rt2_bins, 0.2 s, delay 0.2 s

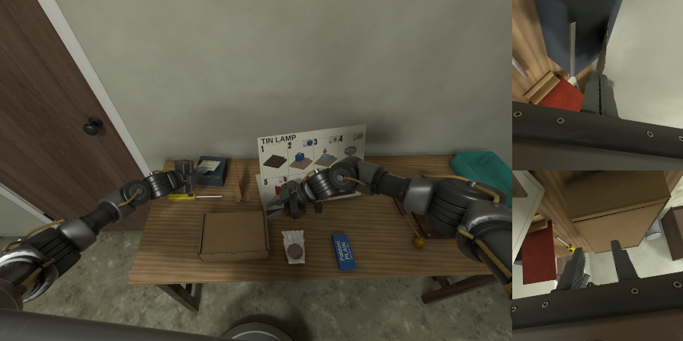R 514 0 140, -9 70 -71, -99 -16 -3, 38. L 673 273 133, 77 -42 -48, 53 0 85, 0. Base. Head 6 50. Camera 127 8 811, 64 7 -77, 10 -99 0

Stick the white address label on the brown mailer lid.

0 128 128 128 128 128 128 168 118 122 141 128 129 129 251 128 128 128 128 128
